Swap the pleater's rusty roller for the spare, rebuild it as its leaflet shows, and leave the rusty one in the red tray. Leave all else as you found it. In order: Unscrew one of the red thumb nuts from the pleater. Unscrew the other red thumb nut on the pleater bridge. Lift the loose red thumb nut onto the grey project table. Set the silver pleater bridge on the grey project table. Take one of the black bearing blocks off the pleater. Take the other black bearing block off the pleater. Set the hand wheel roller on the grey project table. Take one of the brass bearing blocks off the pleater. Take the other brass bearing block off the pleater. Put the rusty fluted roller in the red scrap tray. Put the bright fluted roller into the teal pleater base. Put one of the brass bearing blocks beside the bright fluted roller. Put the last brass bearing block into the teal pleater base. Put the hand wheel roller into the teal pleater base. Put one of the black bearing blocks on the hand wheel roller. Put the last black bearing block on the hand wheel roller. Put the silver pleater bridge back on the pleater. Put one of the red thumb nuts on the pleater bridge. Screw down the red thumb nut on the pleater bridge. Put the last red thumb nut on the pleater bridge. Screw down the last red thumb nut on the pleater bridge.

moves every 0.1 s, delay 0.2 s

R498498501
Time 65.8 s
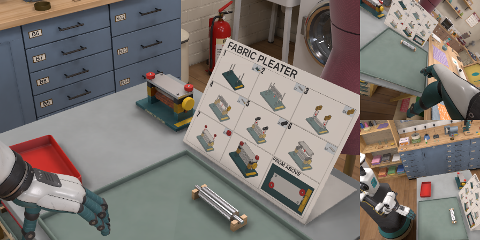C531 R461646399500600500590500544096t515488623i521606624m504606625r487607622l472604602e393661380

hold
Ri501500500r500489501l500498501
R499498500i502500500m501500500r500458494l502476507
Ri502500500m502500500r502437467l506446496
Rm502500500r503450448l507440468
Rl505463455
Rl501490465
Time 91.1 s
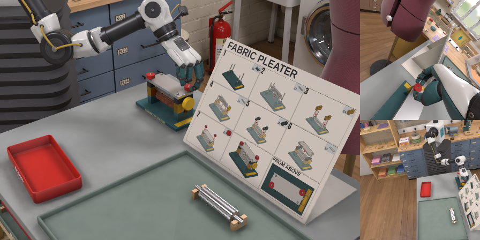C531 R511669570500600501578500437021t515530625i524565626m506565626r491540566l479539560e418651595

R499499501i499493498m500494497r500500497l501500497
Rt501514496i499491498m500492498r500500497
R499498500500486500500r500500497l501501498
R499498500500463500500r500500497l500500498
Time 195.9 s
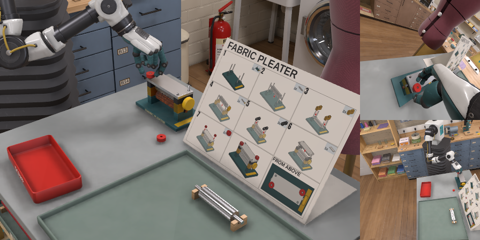C531 R483668589500600502595500469031t515524624i524570625m506570625r490541566l479539559e386652589

R500500502498557501500
R500500502499558501500t500503500i500497500m500498500
R500500501499540500500t500506500i500494500m500495500
R500500500498517500500t500506499i499498500m500498500r500500499l500500499
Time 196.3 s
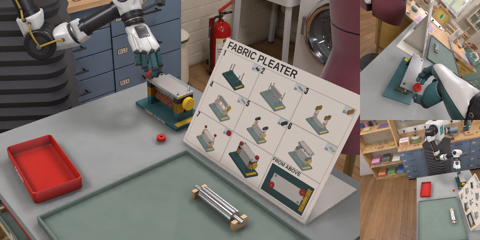C531 R483668589500600501532501405030t515524624i524569625m506569625r490541566l479539560e403654620

R498501500t500504500i500496500m500496500r500499500l500501500
Ri500496500m500496500
Rt500497500l500500501
Rt500502500i500499500m500499500
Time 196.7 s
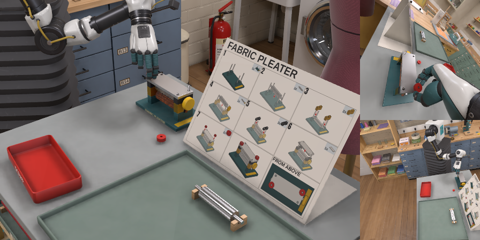C531 R483669589500600500518500402021t515529624i524565625m506565625r490540566l479539559e406653622

R500499502500499500500t500510497i499496498m500497498r500501498l500500498
R499499502500480500500t501518495i499492497m499493497r500500497l501500497
R499498501500456500500t501518494i498491497m499492496r500500497
R498498500500444500500m500491497r500500497l501501497
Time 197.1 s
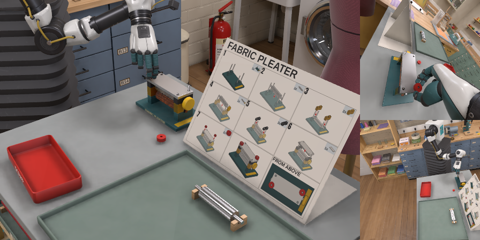C531 R483669589500600500522500402019t515530624i524564625m506565625r490540565l478539559e406653622

R498498500500442500500m500491497r500500497
R499498500500444499500t501516495i499491497r500500497l500500498
R500498500500447499500r500500497l500500498
R500498501500449500500
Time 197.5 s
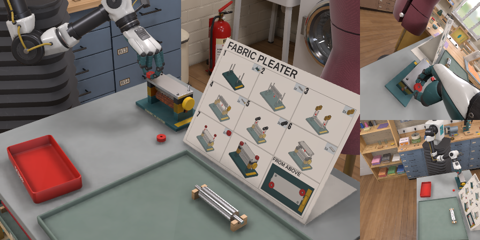C531 R483669589500600500590500457018t516531624i523563625m506563625r490540561l479540555e389655600

R500498501501449500500t500517495i499491498r500501497l500501498
R499498501501449500500
R500498501501451500500
R500498501501452500500r500501499l500501498
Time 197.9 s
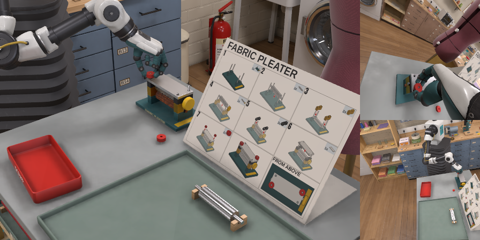C531 R483669589500600499595500530017t516531624i524563625m506564625r490541558l478541553e384641569

R500498501501452500500
R500498501501451500500
R501498501501451501500r499501499
R501498501500447501500
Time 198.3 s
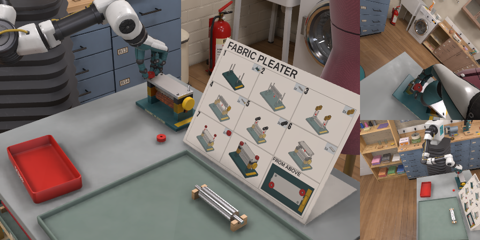C531 R483669588500600499559501580017t515531624i524562625m506564625r490541557l478542551e391633561

R501498501500445500500
R500498502501462500500
R500498502500485500500t500514496i499494498m500494498r500501500
Rt499506498i500498499m500498499
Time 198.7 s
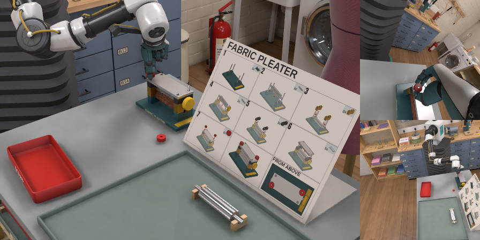C531 R483669588500600500488500599017t516530624i524562625m506563625r490542556l478542551e411635572

R499498501499504500500t499500500i500501500m500501500r500499500
R499498501499524500500t499498500i500503500m500504500r500499500
R499496501499545500500t500496500i500505500m500505500
R498496501500553500500t500495500i500507500m500506500r500498502l500499501
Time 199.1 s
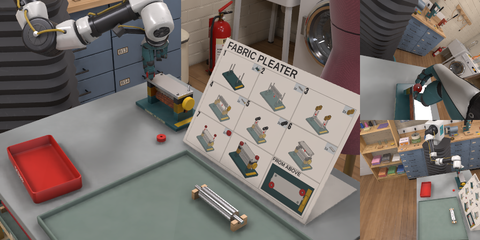C531 R483669588500600500488500599021t516528624i524563625m506564625r490542556l478542551e414635574

R498496501501551499500i500505500r500499506l501498505
R499496501501549499500r500500505l500499504
R500497502500548499500r500500504l501498504
R500498503500549499500l501499504
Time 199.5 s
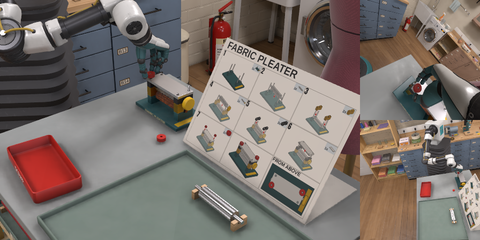C531 R483668588499600500558501581032t515524624i524570625m506570625r490540560l478540554e395632561

R500499503500549499500r500500502l501499504
R501499502499550500500r500500502
R501499501499551500500r500500502
R501498501499552500500r500500502
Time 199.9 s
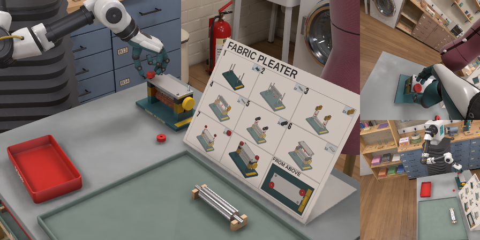C531 R483668589500600501597500523033t515523624i524570625m506571625r490540563l479539559e384639566

R500499501499551500500
R500499501499553501500
R500499501499555501500
R500499502499558501500
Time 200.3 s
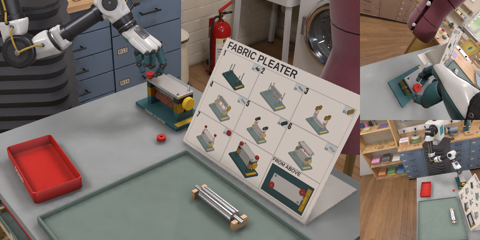C531 R483668589501600502581500441033t515523624i524570625m506571625r490540566l479539559e392656606

R500500502498557502500t500505500i500496500m500496500
R500501501498537501500t500511500i500489500m500489500
R500501501499516501500t500502499i500499500m500500501
R499501501t500508498i499497499m500497499r500500499l500500499
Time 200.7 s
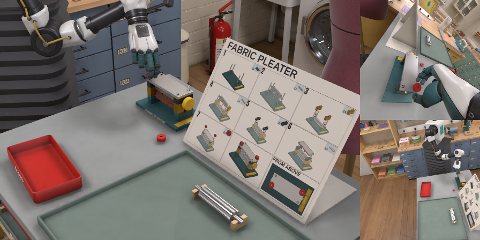C531 R483668589501600500521500402023t515528624i524566625m506566625r490540566l479539559e405654621

Rt501514495i499495498m500495497r500500497l500500498
Rt502520494i499491497m500491496l501500497
Rt501512497i499494499m500495498r500500497
Ri499495499r500500497l501501497
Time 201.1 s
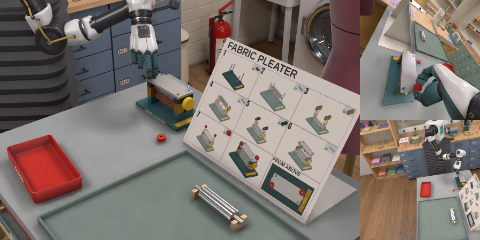C531 R483669589500600500518501402019t515531623i524565625m506565624r490540564l479539558e406653622

hold
R499498500t500511497r500500497l500500498
R499497499l500500498
Rr500501497l500500498
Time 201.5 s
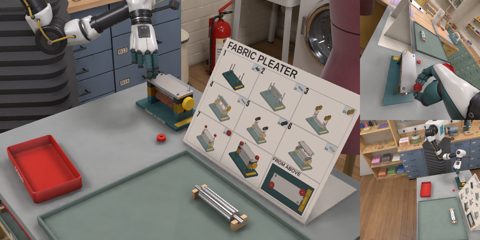C531 R483669589500600500518500402019t516531624i524565625m506565624r490540560l479540555e406653622

Rt500514496i499494498m499495498l500501498
R499498500t501516495i499493498m499494498
Rt501518494m500493498r500501499l500501499
R499498500499489499500i499493498l500501499
R499498500500465499500r499501499
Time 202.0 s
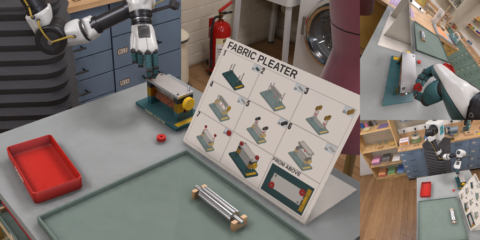C531 R483669589500600500518501402018t516531624i524564625m506564624r490541557l479540552e406653621

R498498499500448500500r499501499l500501499
R498498499499441500500
R499498499499442499500
R500498500500445499500
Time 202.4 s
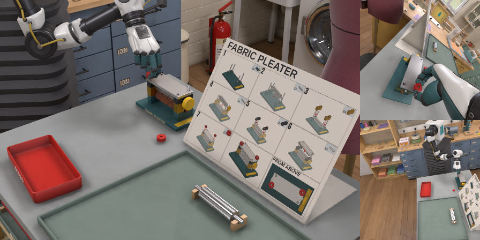C531 R483669589499600501557501418018t516531624i524563625m506564625r490542556l478541551e398656615

R500498500500448500500
R500498500500449500500
R500498500501448500500
R500498501501449500500
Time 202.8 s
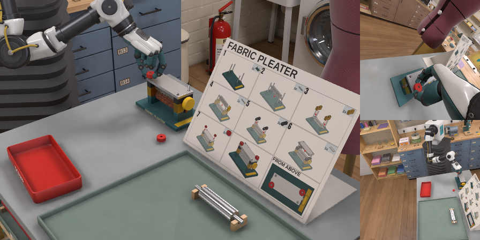C531 R483669588500600499599500485018t516531624i524564625m507564625r490542556l478542551e386651587

R500498501501450500500
R501498501501452500500
R501498501501452500500
R501498501501451500500
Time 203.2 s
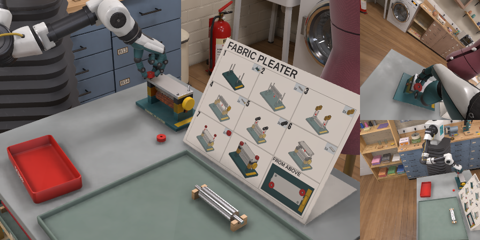C531 R483669588499600499583501556018t515532623i524564625m507565625r490542556l478542551e387635562

R500498501501448500500
R500498501501444500500
R500497502501453500500
R500495503501475501500
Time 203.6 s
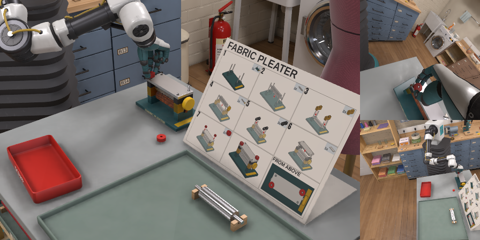C531 R483669588500600499515501599017t515532623i524564625m507565625r490542556l478542551e408634570

R499494502
R499495502500499500500
hold
Rt501510497i499495499m499494498r500501500
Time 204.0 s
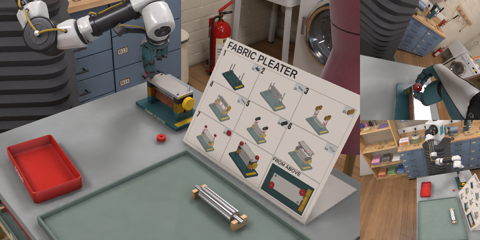C531 R483668588500600500483500598018t515532623i524564625m507565625r490542556l478542551e415634574

hold
Rt501512496i499494498m500493497
Rt501511497i499495499m500495498
R499499501t501513496i499494498m500494497
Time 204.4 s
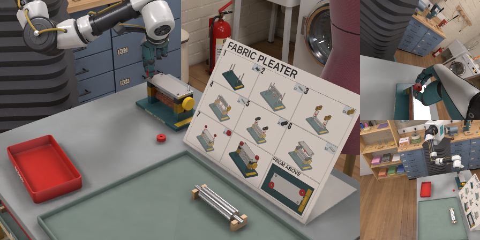C531 R483668588500600500483500598018t515532624i524564625m506565625r490543556l478542551e415634574

Rt500511497i499496499m500495498
R499496501500503500500
R499492501500509500500
R499489501500514500500
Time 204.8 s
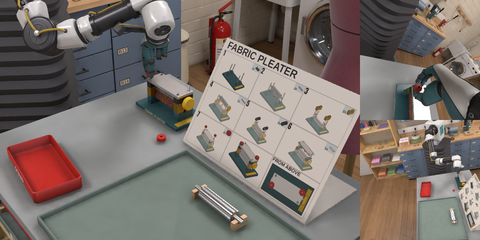C531 R483668588500600500483500598018t515531624i524564625m506565625r490543556l478542551e415635574

R499487501500517500500
R498488496500517500500
R497492488500517500500
R495495478500520499500
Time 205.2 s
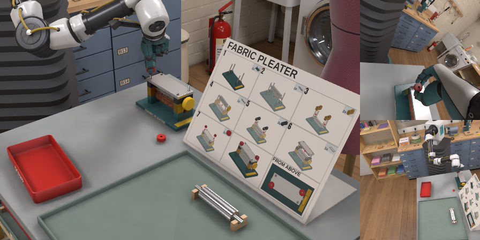C531 R483663588500600500504500600018t515531624i524564625m506565625r490543556l478542551e408632567

R493498469500526499500t502512496i499495498
R492505464500529500500
R492516465500528500500t502514496i499494498m499493498
R493526468500526500500t502515495i499492498m499492497
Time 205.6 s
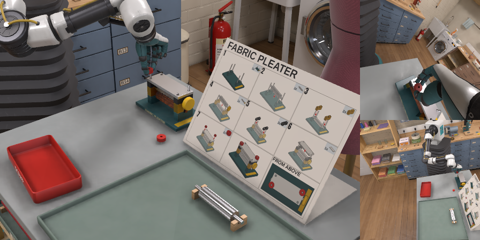C531 R482662579500600500532500595018t515532624i524564625m506565625r490543556l478542551e398624555

R494533472500523499500t502516495
R496534477499519499500t502517495i499491498m500491497
R497532483499515500500
R498526489500510500500
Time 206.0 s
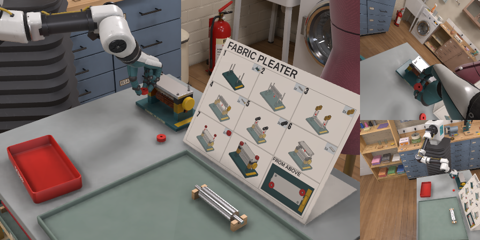C531 R479673565500600500565500576018t515532623i524564625m506565625r490543556l478542551e387613546

R498518494500506499500t501514496i499493498m500492497
R499510498t501512496i499494498m500493497
Rt501511497m500494498
R500499501499500500500
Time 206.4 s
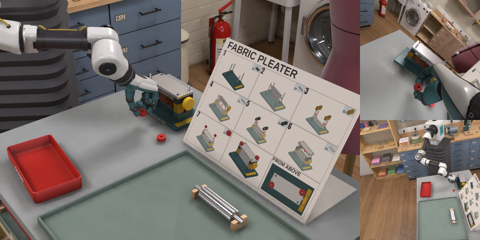C531 R478685559500600500577499564018t515532624i524564625m506565625r490543556l478542551e383619549

R500498501
hold
hold
hold
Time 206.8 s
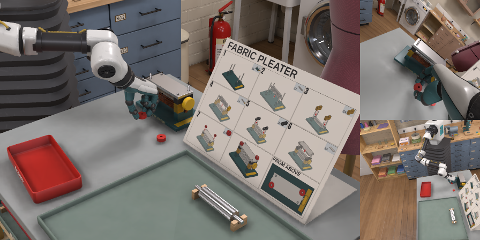C531 R478686558500600500577500563018t515532624i524563625m506565625r490543556l478542551e383619549

hold
hold
R500499502
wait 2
R500498501
R500499501
R500507501
R500516501
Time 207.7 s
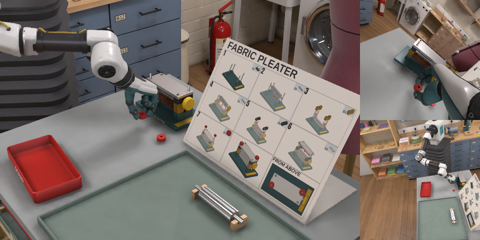C531 R478686559500600500577500563018t515532624i524563625m506565625r490543556l478542551e383620549

R500517501
R500513501t502512496
R499506501
Rt502509497i499496499m500496498
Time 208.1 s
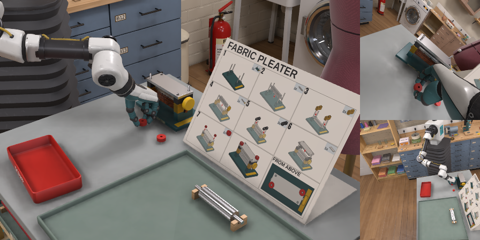C531 R478692558500600500577500563018t515532624i524563625m506565625r490543556l478542551e384625553

Rt500503500i500499500m500498500
R500499501500501500500t500499500i500501500m500501500
Rt499497500i500503500m500503500
Rt500495500i500505500m500505500
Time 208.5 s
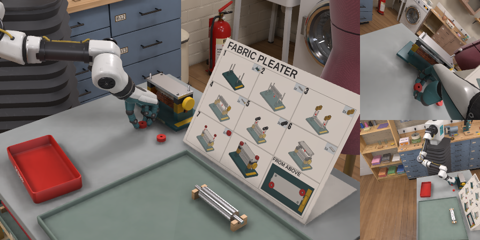C531 R478693559500600500577500563019t515531624i524564625m506565625r490543556l478542551e384626554

Rt500490500i500509500m500508500r500498503l500498504
Rt500492500i500506500m500505500r500499503l500499503
Rr500498506l501498506
R500496501l501500503
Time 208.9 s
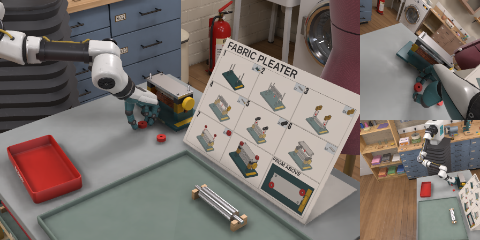C531 R478694558500600500578500563034t515523624i524572625m506572625r490542558l478541553e384626554

R500487501l500500503
R500475501t500494500i499506500m500506500r500500502l500500502
R501461503t500484500i499516500m500516500r500500502
R503451504i500515500r500500502
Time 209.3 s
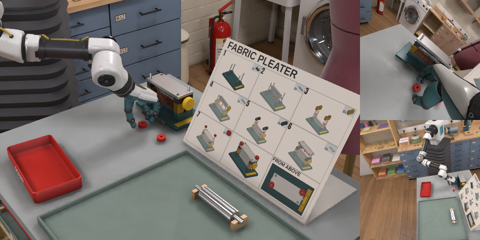C531 R478690558500600500578500563038t515520624i524573625m506573625r490541563l478540557e384625553

R504450506t500490500r500500502l501500501
R506455508
R512466514
R519478521l500499501
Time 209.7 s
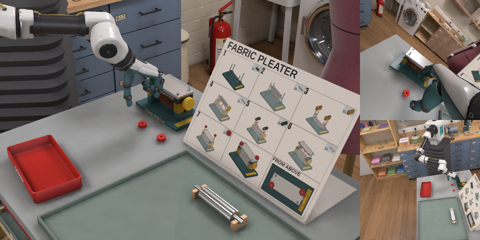C531 R480669560501600499578500563070t515504624i524589625m506589625r490541565l479540559e385602541

R526489528
R530495532
R529499532
R525500529
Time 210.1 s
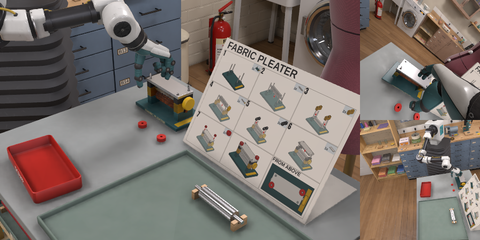C531 R488663569500600500578500563070t515504624i524589625m506589625r490541566l478539560e389615547

R516509519
R507521508
R501524502500500500500
R499518500
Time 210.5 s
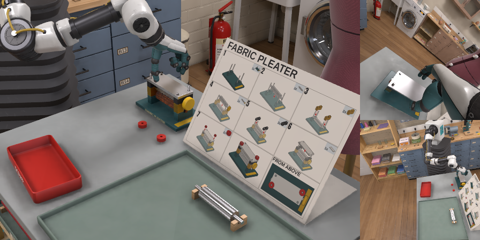C531 R498668579500600500578500563070t515504624i524589625m506589625r490541566l478539560e402635567

R499509501
hold
hold
hold
